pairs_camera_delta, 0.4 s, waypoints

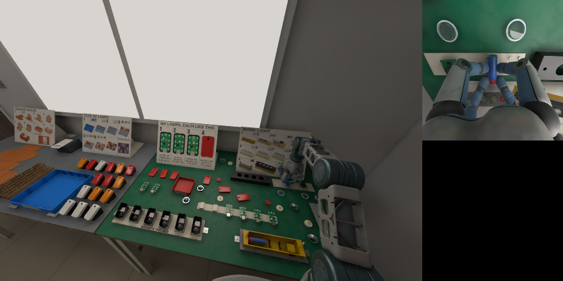R 455 232 847, 0 82 57, -58 -46 67, 26, tips 0 -23 157, 23 0 157, 0 22 157, -23 0 157. Base. Camera 711, 0 -82 -57

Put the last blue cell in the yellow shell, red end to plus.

position x=+0 y=-16 z=-12 rotation rx=+0.0 ry=-0.2 rz=-0.1 grip=-15 thumb thumb_x=+0 thumb_y=+6 thumb_z=-2 index index_x=-7 index_y=+0 index_z=-3 middle middle_x=+0 middle_y=-9 middle_z=-4 ring ring_x=+8 ring_y=+0 ring_z=-3 | base forward=+0 left=+0 turn_left=+0.0
